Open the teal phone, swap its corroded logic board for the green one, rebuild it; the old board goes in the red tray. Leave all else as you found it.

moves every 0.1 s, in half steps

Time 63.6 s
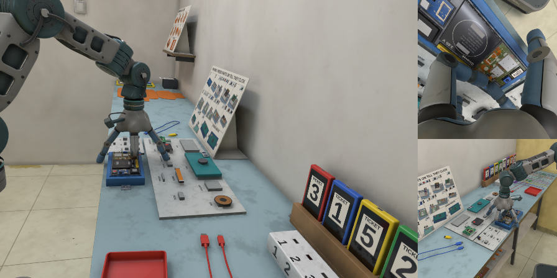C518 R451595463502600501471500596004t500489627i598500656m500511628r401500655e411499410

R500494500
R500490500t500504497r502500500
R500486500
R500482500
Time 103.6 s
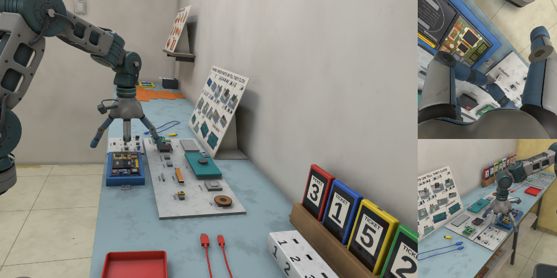C518 R441590480504600501474500597010t500486628i606500651m500515628r394500651e408498418

R469508607502504496500i509500494m500498499r491500494
R473514595502504496500i508500495m500499499r492500495
R481526565i506500496r494500496
R491534533i505500496r495500496
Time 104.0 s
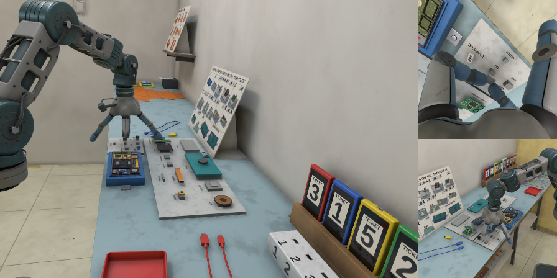C518 R436594497506600501476501597010t500486627i615500646m500515628r385500646e408503433

R496530511502500499500i504500497r496500497
R498522501e501512502
R500512500i502500498
R502508499i501500499r499500499
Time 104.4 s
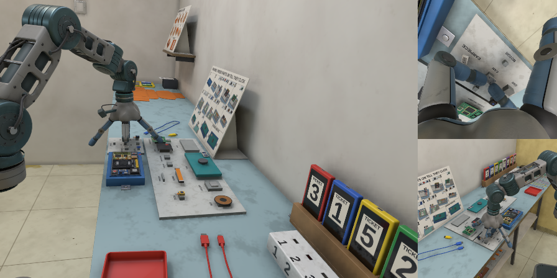C518 R436598498507600501476500597010t500486627i618500643m500515628r381500643e408505435

R500506500i501500499r499500499
R499506498
Ri501500499
hold
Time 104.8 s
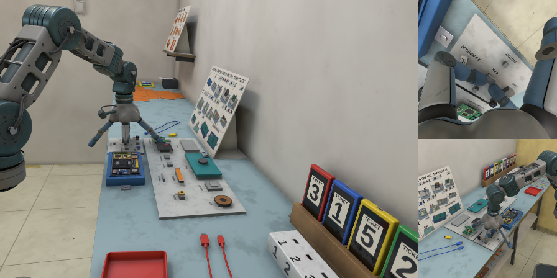C518 R436599498507600501476500597010t500486627i619500642m500515628r381500642e408505435

hold
Rt500501500
Rt500499500m500499500
Rt500498500m500502500
hold
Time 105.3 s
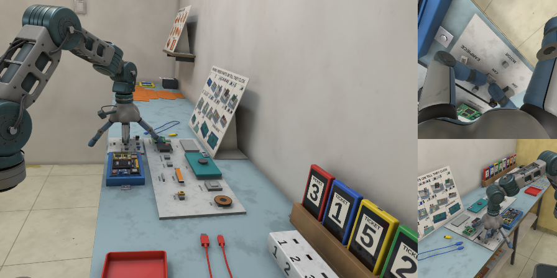C518 R436599498507600501476500597010t500486627i619500642m500515628r381500642e408505435

hold
Rt500499500i502500499r498500498
R500498500i503500498r497500497
R500494500i503500497r496500497
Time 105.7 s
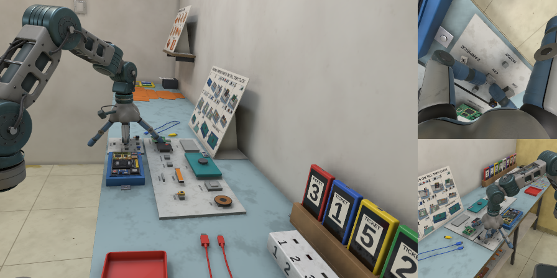C518 R436599498507600501476500597014t500484627i622500640m500517628r379500640e408505435

R502480496i502500498
R505456488i502500498
R518448462500498503500i501500499m500499499
R533458423i499500501r501500501
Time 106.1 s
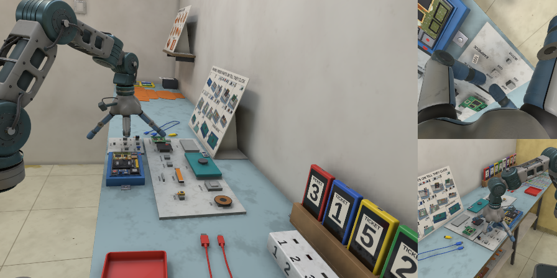C518 R437592494506600502476500597014t500484627i623500639m500517628r376500639e408502431

R544476396498496504500i500500501r500500499
R548488382498496504500i499500501r501500500
R547498385498496507500i498500501r501500501
R544502393498496507500i498500502r502500502
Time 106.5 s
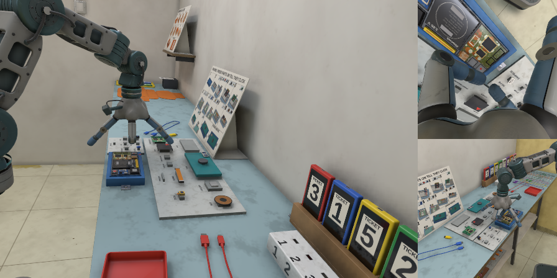C518 R447589471503600501473500596013t500484627i622500640m500516627r377500639e409497414

R535504417
R522508445498498501500i499500501r502500502
R513508471
R507504489
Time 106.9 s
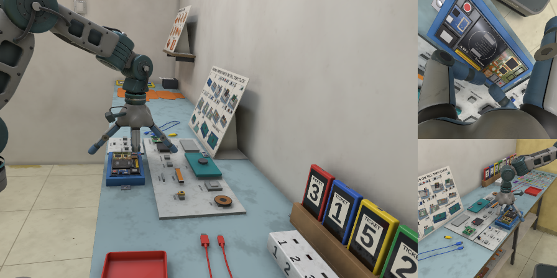C518 R453590458501600501471500596013t500484627i620500641m500516627r379500641e410496406

hold
R500500500r499500499
hold
R500506500t500501499i498500501m500499499r500500499
R498516501i496500503r503500502
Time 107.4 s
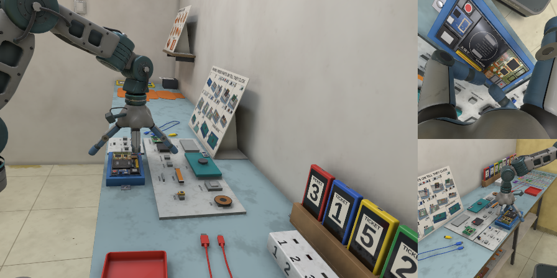C518 R453591458501600500471500596013t500484627i619500642m500516627r379500641e410497407

R498522501i494500504r506500505
R500522500i496500503r504500504
R500516500i497500503m500499500r505500504
R500510500i498500502r504500503
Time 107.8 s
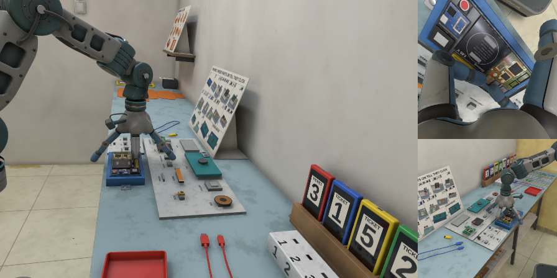C518 R453595458501600500471500596011t500485627i615500646m500515626r385500645e411498408

R500508500t500501500i497500503r502500501
R500506500i497500502r502500502e502508499
R500504500t500499501i510500491m500501501r490500491
Rt500500501i509500493m500500501
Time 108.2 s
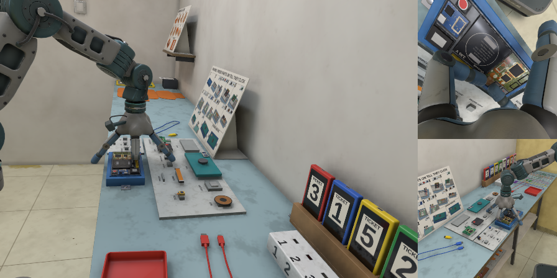C518 R453596458501600500471500596011t500485627i617500644m500515626r382500644e411499408

Ri510500491r490500491
Rt500505500m500496501r496500496
Rm500495500
Rt500505500m500495500
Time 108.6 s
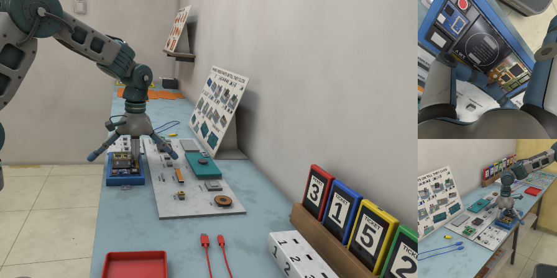C518 R453596458501600500471500596006t500488628i624500638m500513628r376500638e411499408

Rt500500499m500499500
Rt500501498i498500501m500498497r503500503
Ri496500503r505500504
Ri495500505r506500505
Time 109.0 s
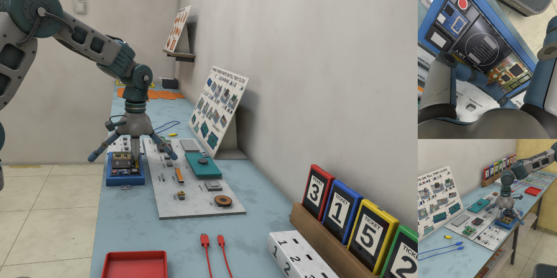C518 R453596458501600500471500596006t500488627i621500640m500513628r379500641e411499408

Ri494500505m500498498r507500505
hold
Ri495500504r504500503
Ri495500504
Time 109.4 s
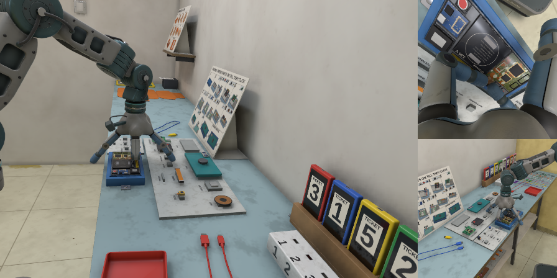C518 R453596458501600500471500596006t500488627i616500645m500513628r385500645e411499408

hold
R500498500r502500502
hold
R500496500r503500503
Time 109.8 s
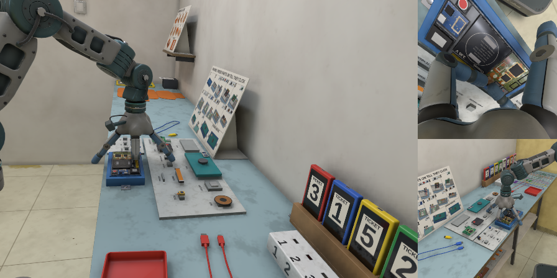C518 R453596458501600500471500596006t500488627i612500648m500513627r386500646e411499408

R500494500
R500494500
R500492500i501500499r498500499
R500490500r496500497
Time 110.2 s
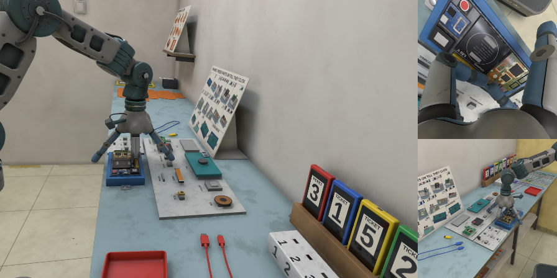C518 R453594458501600500471500596006t500488627i613500647m500513628r387500647e411498407

R500484500
R500480500i499500501
R500484500
hold
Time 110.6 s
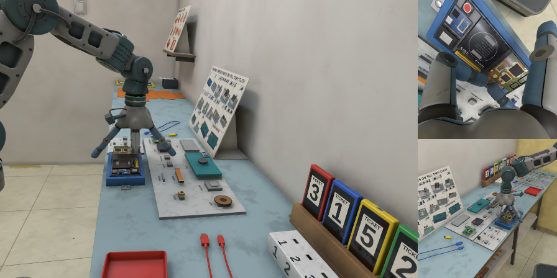C518 R453591458501600500471500596006t500488627i613500648m500513627r384500645e410497406

Ri501500499r499500499
Ri503500498
R500498497
R504496486i501500499m500498499r499500499
R510492471i503500498r499500499
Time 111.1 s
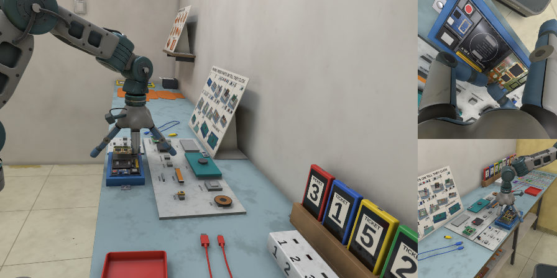C518 R453591457501600500471500596006t500488627i615500646m500513628r383500644e410497406

R516492445t500501500i503500497r498500498
R524494420i502500498r500500499
R532498395i502500498r501500501
R536500384i502500498r501500501
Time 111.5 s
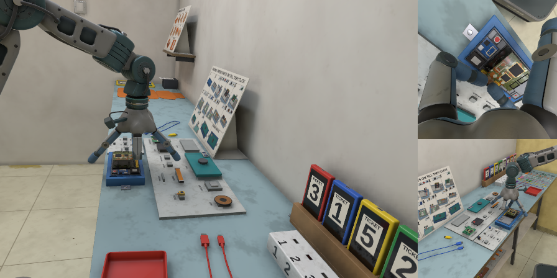C518 R458590441501600500471500596006t500488628i617500644m500513628r383500643e409495396

R538500380i501500499m500499499
R538500380499500498500r499500499
R538500380
R537500378
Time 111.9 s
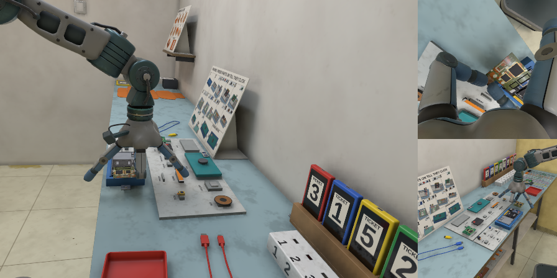C518 R467590415502600501471500596006t500488628i618500643m500513628r382500644e407495385

R537500378i501500500r499500499e502508449
R537500378
R537500378
R539500381500500497500
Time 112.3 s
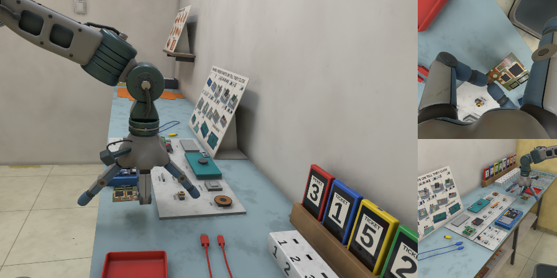C518 R475590389501600501471500596006t500488628i619500643m500513628r382500643e409496374

R538500380i502500498
R537498378
R538500380
R536500381
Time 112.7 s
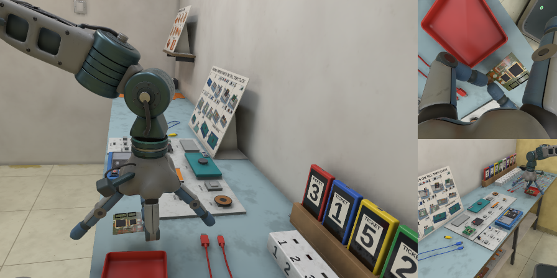C518 R483590363502600501471499596006t500488628i621500641m500513628r381500643e414500365

R533504392
R528510409
R520518439497500497500e517526470
R511522470
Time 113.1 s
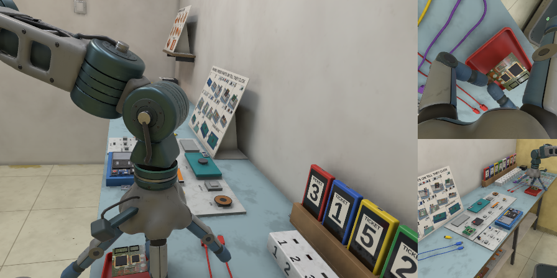C518 R489591345502600501471499596006t500488628i621500641m500513628r381500643e420506357

R504514489
hold
hold
hold
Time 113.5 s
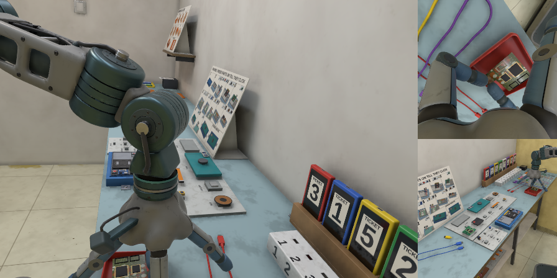C518 R490594342503600501471500596006t500488628i621500641m500513628r381500643e421507356

hold
hold
R498508510500498500500
R496518517500496500500
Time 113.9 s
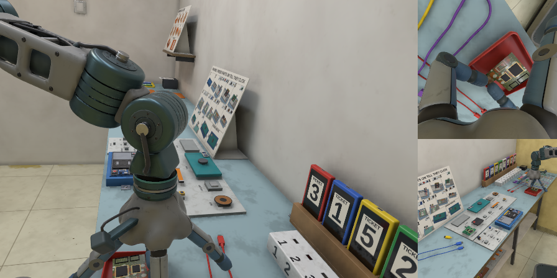C518 R490595344503600500470501595006t500488628i621500641m500513628r381500643e420507356

R497524513
R499524506
R500520503
R500516500
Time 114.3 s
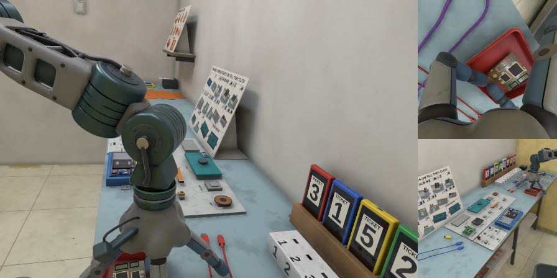C518 R490600345503600500469501595006t500488628i621500641m500513628r381500643e421508357

R500512500
R500508500
R500504500
hold
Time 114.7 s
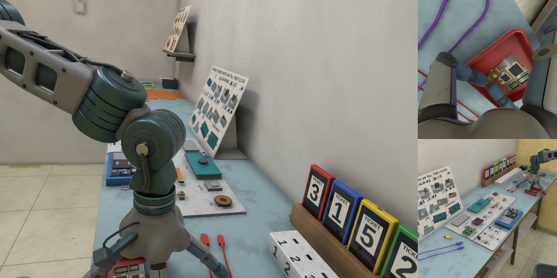C518 R490601345503600500469501595006t500488628i621500641m500513628r381500643e422508357

R500500500
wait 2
Rm500500499
Rt500499500m500501500
Rt500497500m500503500
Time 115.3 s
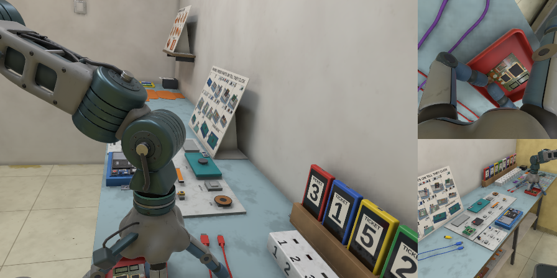C518 R490601345503600500469501595006t500488628i621500641m500513628r381500643e422508357

hold
Ri501500499m500501500r497500498
Ri502500498r496500497
R500496500
R498488501
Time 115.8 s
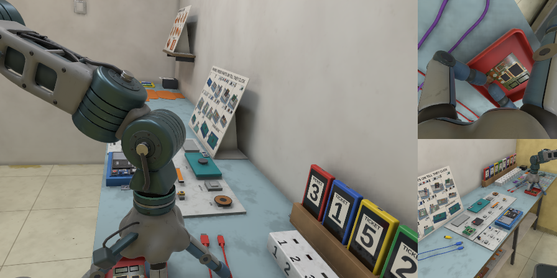C518 R490601345503600500469501595011t500485628i622500640m500515628r378500640e422508357

R499466506i501500499r499500499
R497448518i501500499r499500499
R495446556i501500499r499500499
R491460596501500502500i501500499r499500499
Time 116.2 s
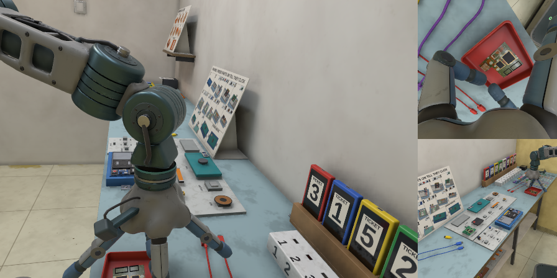C518 R489592350504600500469501595011t500485628i623500639m500515628r377500639e419504360

R489478621r499500499
R487492628
R487500631
R488500632
